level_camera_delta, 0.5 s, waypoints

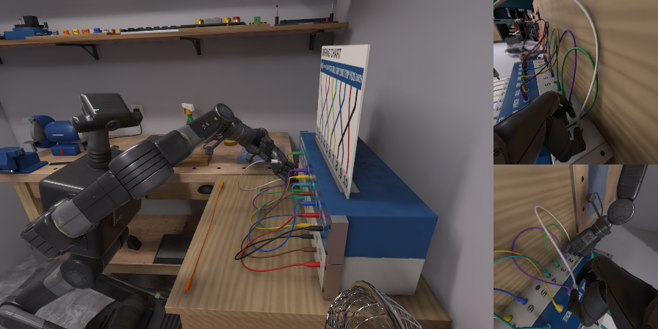R 71 336 767, 74 55 -38, 24 31 92, 1, tips 18 34 107, 19 56 109, 7 46 62, -10 43 56, -22 42 50. L 169 470 912, 81 58 0, 11 -16 98, 10, tips 18 -29 107, 18 -65 107, 7 -43 71, -10 -40 64, -21 -39 58. Base. Camera 513, -2 41 91, 100 4 0

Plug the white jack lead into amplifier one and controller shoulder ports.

R516506545500491501499t502509496i501491495m500499501r500499501l501500501 L386380559524469501503t500502500i500499501m499499504r500500502l501500502 B500500500
